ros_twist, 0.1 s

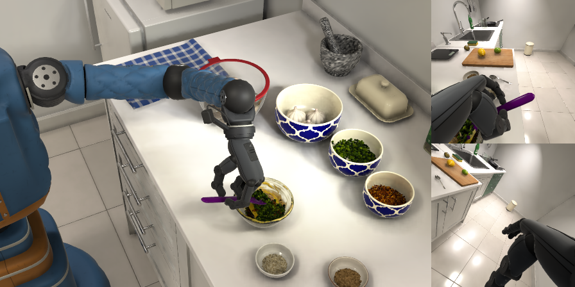R 432 16 268, 0 0 -100, 100 0 0, 96, tips 17 -13 122, 29 106 123, 6 107 125, -18 107 121. L 545 501 145, 4 -55 -83, -92 -35 18, 3, tips 17 -32 108, 25 -57 109, 6 -45 64, -14 -43 56. Camera 1191 163 1003, -65 32 -69, 44 90 0

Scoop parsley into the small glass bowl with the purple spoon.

right_twist: {linear: {x: 0.000, y: 0.000, z: 0.000}, angular: {x: 0.00, y: 0.00, z: 0.00}}
right_gripper: {position: 0.096}
right_thumb: {thumb_x: 0.000, thumb_y: 0.000, thumb_z: 0.000}
right_index: {index_x: 0.000, index_y: 0.000, index_z: 0.000}
right_middle: {middle_x: 0.000, middle_y: 0.000, middle_z: 0.000}
right_ring: {ring_x: 0.000, ring_y: 0.000, ring_z: 0.000}
left_twist: {linear: {x: -0.004, y: 0.050, z: 0.069}, angular: {x: -0.71, y: -0.13, z: 0.04}}
left_gripper: {position: 0.000}
left_thumb: {thumb_x: 0.000, thumb_y: 0.000, thumb_z: 0.000}
left_index: {index_x: 0.000, index_y: 0.000, index_z: 0.000}
left_middle: {middle_x: 0.000, middle_y: 0.000, middle_z: 0.000}
left_ring: {ring_x: 0.000, ring_y: 0.000, ring_z: 0.000}
